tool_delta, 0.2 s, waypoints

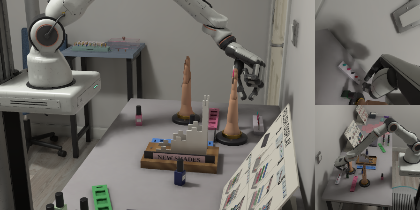R 326 498 1517, -7 92 -38, 97 -1 -22, 0, tips 22 54 175, 23 80 176, 9 62 104, -14 57 92, -30 56 83. Base. Camera 627, 0 33 94, 100 1 0

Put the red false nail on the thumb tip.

R499550542501504502504t499494502i499505502m500500501r500500502l501500501 B500501500
